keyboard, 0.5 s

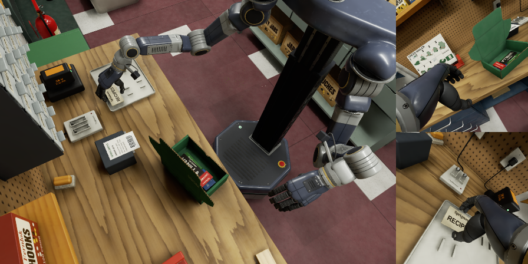R -315 992 703, -2 100 -1, -85 -3 -52, 61, tips 15 9 125, 23 85 126, 7 85 125, -10 40 66, -22 39 60. L 293 816 241, -23 97 7, 87 18 46, 60, tips 15 -9 124, 21 -84 125, 4 -84 125, -13 -85 121, -28 -87 109. Base. Camera 1899, 4 88 47, 100 -5 0

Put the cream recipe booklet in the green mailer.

R> d6 f7 w3 x1
